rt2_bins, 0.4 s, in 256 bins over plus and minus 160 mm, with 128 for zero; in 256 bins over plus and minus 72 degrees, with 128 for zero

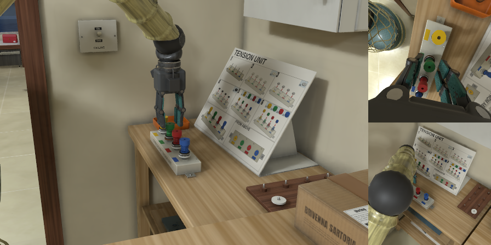R 604 267 59, 0 0 -100, 93 37 0, 39. Camera 700 -866 443, -5 94 -33, 100 5 0

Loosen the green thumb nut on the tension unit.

0 128 128 122 128 128 128 166
